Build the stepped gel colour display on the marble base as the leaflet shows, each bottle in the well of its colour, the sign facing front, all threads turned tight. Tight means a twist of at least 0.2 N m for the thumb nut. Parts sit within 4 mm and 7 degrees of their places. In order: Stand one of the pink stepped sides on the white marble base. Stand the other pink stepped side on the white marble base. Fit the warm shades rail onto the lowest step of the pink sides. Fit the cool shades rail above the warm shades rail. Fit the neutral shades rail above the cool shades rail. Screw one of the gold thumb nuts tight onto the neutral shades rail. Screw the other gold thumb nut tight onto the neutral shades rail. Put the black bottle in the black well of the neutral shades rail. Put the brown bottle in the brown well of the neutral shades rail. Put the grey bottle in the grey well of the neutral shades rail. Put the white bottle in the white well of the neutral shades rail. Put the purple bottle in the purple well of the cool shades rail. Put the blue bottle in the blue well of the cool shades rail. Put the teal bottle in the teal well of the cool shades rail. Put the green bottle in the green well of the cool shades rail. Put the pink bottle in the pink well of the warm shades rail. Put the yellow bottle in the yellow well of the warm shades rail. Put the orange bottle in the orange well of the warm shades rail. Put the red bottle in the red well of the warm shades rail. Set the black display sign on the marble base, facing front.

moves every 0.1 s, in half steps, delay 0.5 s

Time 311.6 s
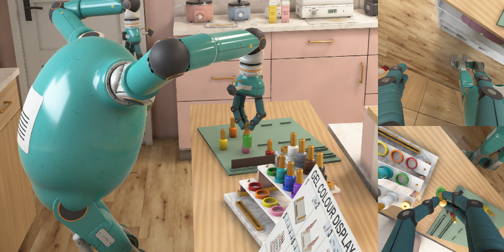C520 R540635622496600504429494570004t500489645i512510646m488511646e487574570 L443632792500600500543500410126t500575645i512426647m488426647e372584813

R502516496
R500512500
R500508500
R500506500
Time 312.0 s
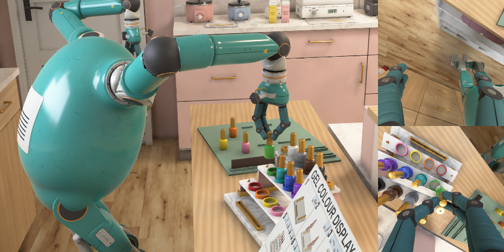C520 R552635601496600504428494569004t500489645i512510646m488511646e485573570 L443632792500600500543500410126t500575645i512426647m488426647e372584813

hold
hold
hold
hold
